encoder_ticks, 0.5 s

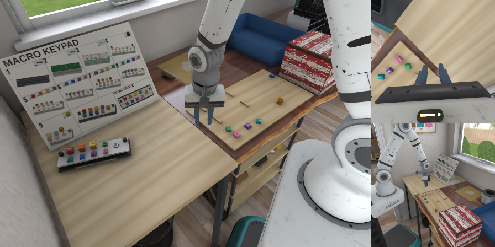R joints 17 28 132 1 19 -138, 429 -115 71, 2 0 -100, 86 50 1, 28. Torso joints 483. Base. Camera 202 366 577, 37 -61 -70, -87 -49 -4
2245,2365,3550,2055,2267,476,28,483,0,0,2048

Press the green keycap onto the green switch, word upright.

2379,2370,3622,2045,2196,396,28,483,0,0,2048
